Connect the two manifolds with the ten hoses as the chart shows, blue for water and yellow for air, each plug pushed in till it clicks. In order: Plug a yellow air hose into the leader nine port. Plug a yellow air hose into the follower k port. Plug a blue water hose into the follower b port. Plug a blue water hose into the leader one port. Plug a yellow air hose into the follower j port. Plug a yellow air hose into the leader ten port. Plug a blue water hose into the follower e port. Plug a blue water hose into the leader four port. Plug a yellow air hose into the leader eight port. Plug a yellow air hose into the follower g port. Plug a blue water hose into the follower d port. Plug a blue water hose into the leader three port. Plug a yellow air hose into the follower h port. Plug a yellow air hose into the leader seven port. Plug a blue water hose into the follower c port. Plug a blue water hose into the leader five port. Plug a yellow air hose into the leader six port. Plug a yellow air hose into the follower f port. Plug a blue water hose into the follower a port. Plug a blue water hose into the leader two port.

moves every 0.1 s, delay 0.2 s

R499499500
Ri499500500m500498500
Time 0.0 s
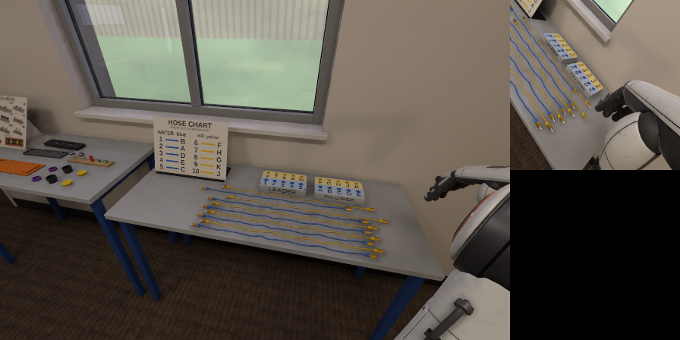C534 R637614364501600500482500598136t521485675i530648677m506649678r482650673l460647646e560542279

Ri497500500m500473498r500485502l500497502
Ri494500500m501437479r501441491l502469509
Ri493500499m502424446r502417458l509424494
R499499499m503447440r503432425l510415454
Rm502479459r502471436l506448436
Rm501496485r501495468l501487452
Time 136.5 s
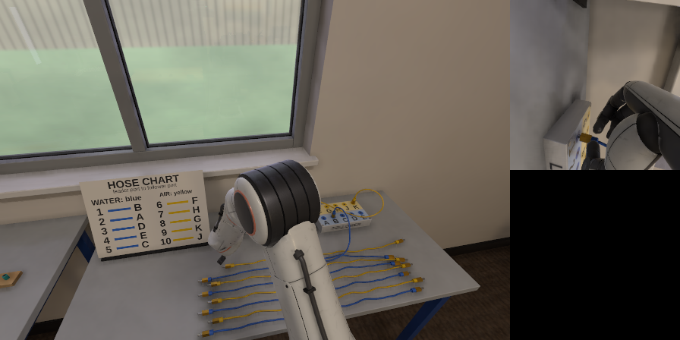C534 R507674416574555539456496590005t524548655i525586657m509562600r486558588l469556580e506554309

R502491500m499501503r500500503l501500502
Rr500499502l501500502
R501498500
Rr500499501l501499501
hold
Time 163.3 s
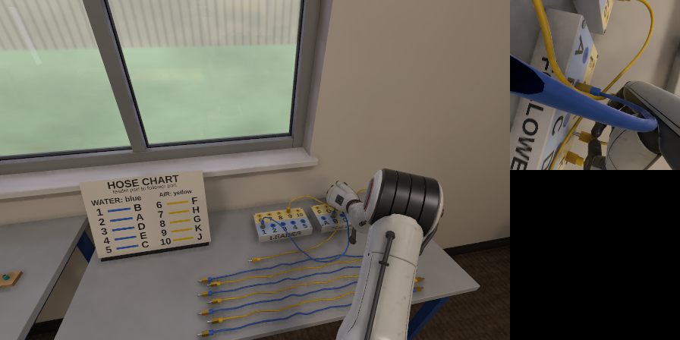C534 R602672451559543568424500565000t523552656i526578659m509564588r486562579l468560571e560566322

hold
R500502499
R500499499
R500497498
R499493498
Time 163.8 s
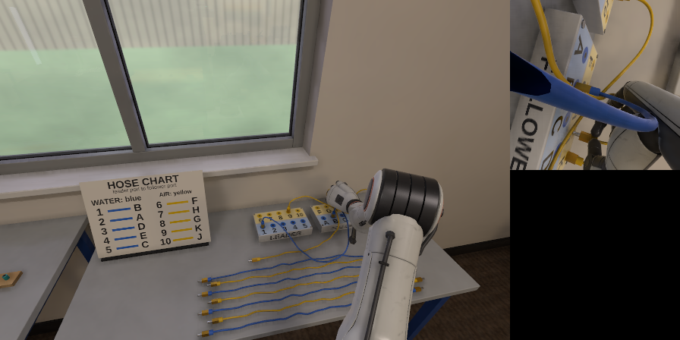C534 R602672451559543568424500565000t523552656i526578659m509564588r486562579l468560572e560565322

R499488499t504520489i504480487
R499485500t503516492i503484490m500500498r500500499l500500499
R500481500t503512494i503487492m500500499
R500478499i501487492l501500500
R500476499m500500501
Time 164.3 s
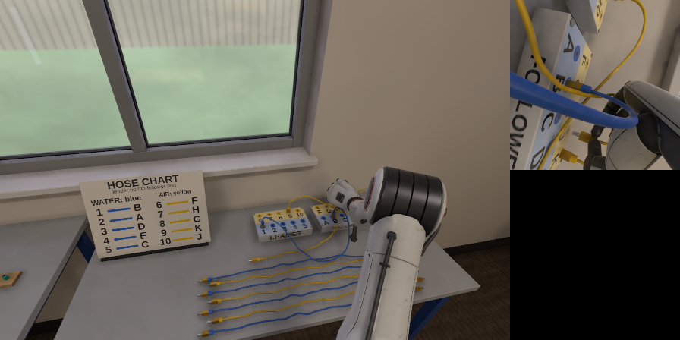C534 R601668450559543568424500565000t524552656i528578659m509564588r486562579l468560571e559563320

R500478499r499500501
R500486500l501500501
hold
Rt503515493i503485491m500500501
R499498499t503513494i503487493
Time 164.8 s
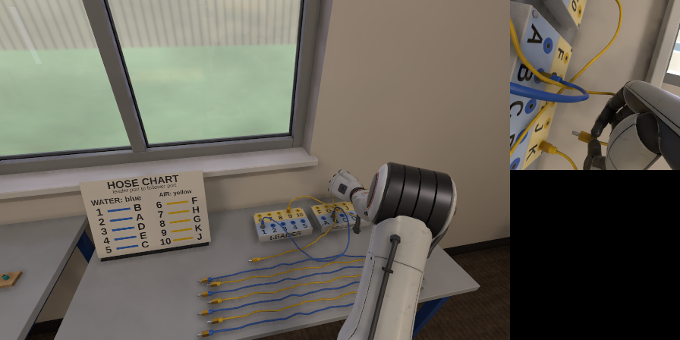C534 R602658450559543568424500565000t523552656i526578659m509564588r485562579l469560571e557558316

hold
Ri501487492
hold
hold
hold
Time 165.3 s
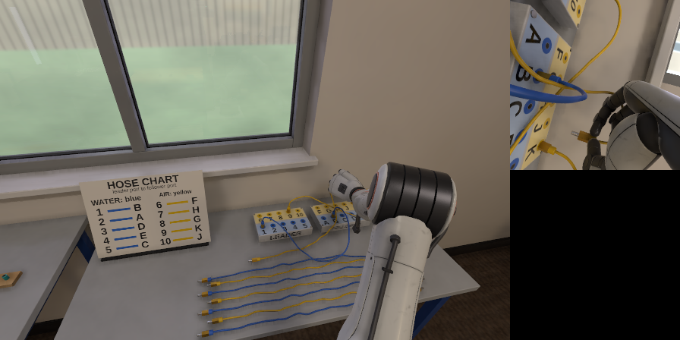C534 R601658450559543568424500565000t524552656i528578659m509565589r485562579l469560572e557558316

R500510500499500501500
R500521500498500501500
R500527500498500501500t503514493i503486492
R500525500t503512494i503487493
R500518499
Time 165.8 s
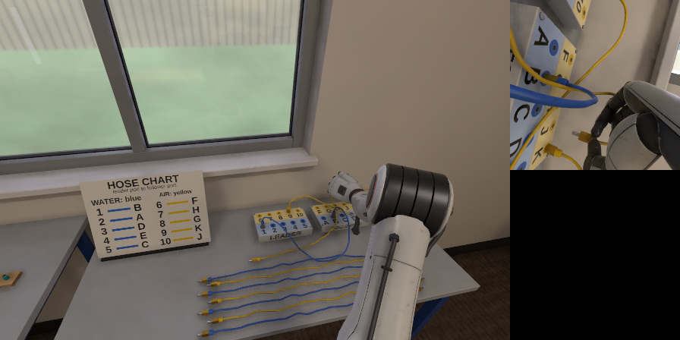C534 R602663451559545567424501565000t523552656i526578659m509565589r485562579l469560572e558561318

R500509498
R499504498t502514493i500486491
R499504499t502513494i500487492
R499503499
Rt503514493i503486492
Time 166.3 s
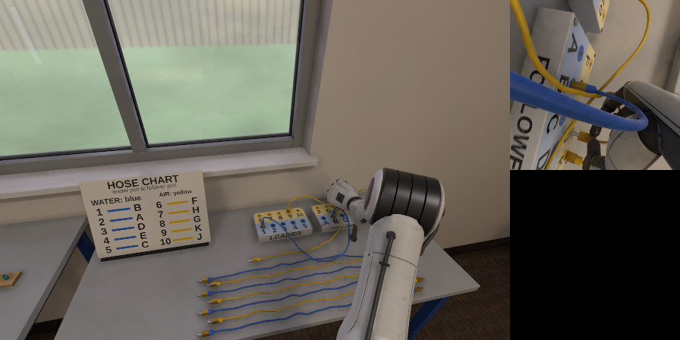C534 R602672451558546567424501565000t524552656i528578659m509565589r485562579l469560572e559565322

Rt503516492i502484490
Rt503518491i502482489
Rt504520489i504480487
Rt505522488i505479486
Rt504523487i502477485
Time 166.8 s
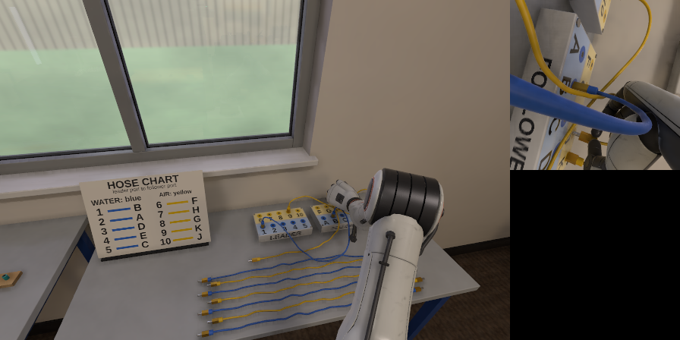C534 R602672451558546567424501565000t522552656i526578659m509565589r485562579l469560572e560565322

Rt505524487i504476484
R500499499
R500497499
R500496498
Rt504520489i504480487m500500499r500500499
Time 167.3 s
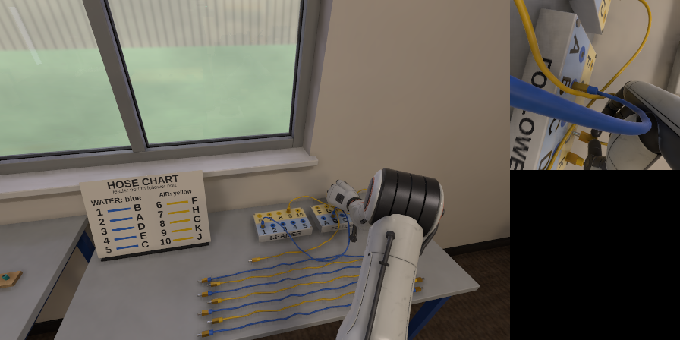C534 R602672451558546567424501565000t522552656i526578659m509565589r485562579l469560572e560565322

R499499498t503516492i503484491m500500498r500501498l500500499
R499501498t503513494i502487493
R500502499m499500500r500500499
Ri503487492m500500501r500499501l501500501
R500502499
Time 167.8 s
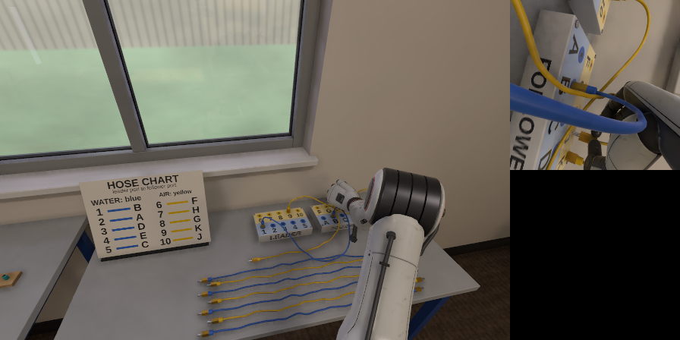C534 R602672450558546567424501565000t522552656i526578659m509565587r485562578l468560571e559565321

R499503498t503515492i503485491
Rt504517491i503483489
Rt504519490i504481488
Rt505521489i505479487
Rt505523487i505477485
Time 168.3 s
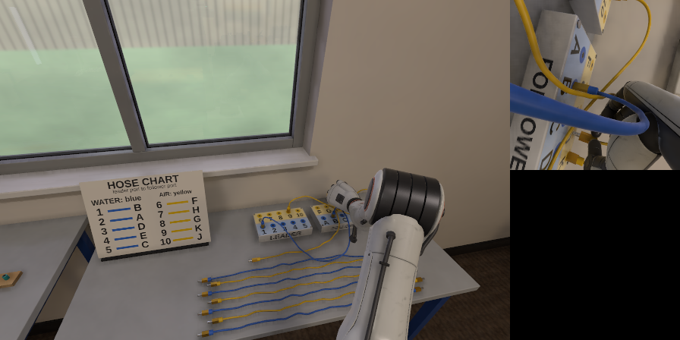C534 R602672451558546567424500565000t522552656i526578659m509565588r486561579l468560572e560565322

Rt505524486i505476484
R500500499
R500498499
R500498501
R500498502t504522488i504478486
R500499501t504518491i503482489m500500499r500501499l500500499
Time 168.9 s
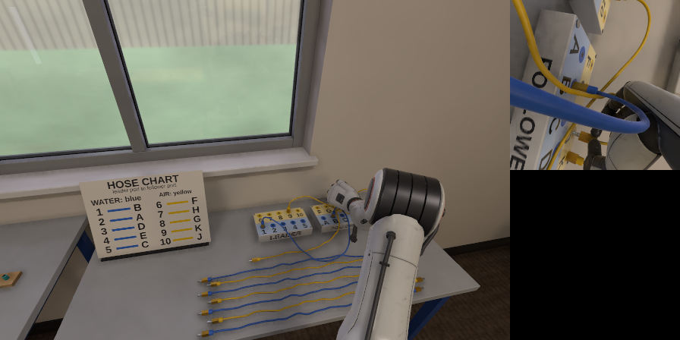C534 R602672450558546567424501565000t523552656i526578659m509565588r486561579l468560572e560565321

R499501499t503513493i502486492r500501498
R499501499i502487492r500500499
R500502499t503514493i502486492m500500501l501500501
R500503499t504516492i504484490r500500501
R499504498t504518491i504482489
